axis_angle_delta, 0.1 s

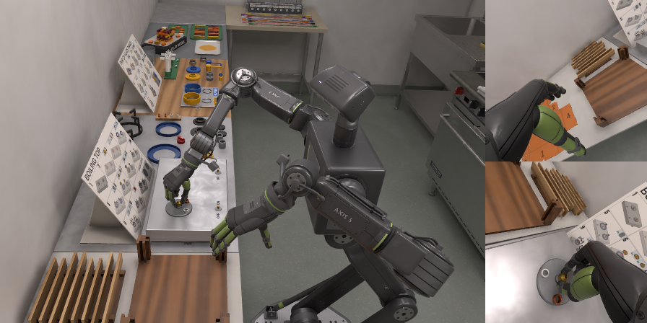R 514 -96 90, -1 -1 -100, 84 54 -1, 4, tips 14 32 124, 16 57 125, 6 44 72, -10 40 63, -21 39 57. L 333 375 353, 0 0 -100, -100 0 0, 96, tips 15 12 123, 21 -106 124, 4 -106 125, -13 -107 122, -28 -104 102. Base. Camera 410 1112 1060, -7 -83 -55, -100 5 5

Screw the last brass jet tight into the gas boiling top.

right position: 0.1 -0.1 0.0; rotation: -0.01 -0.03 -1.00 16.5; gripper: 0.0; thumb: 0.2 1.4 -0.4; index: 0.2 -1.4 -0.5; middle: 0.0 0.0 -0.3; ring: 0.0 0.0 -0.3; little: 0.1 0.0 -0.2
left position: 0.0 0.0 0.0; rotation: 0.65 -0.76 -0.09 0.1
base: 0.0 0.0 0.0
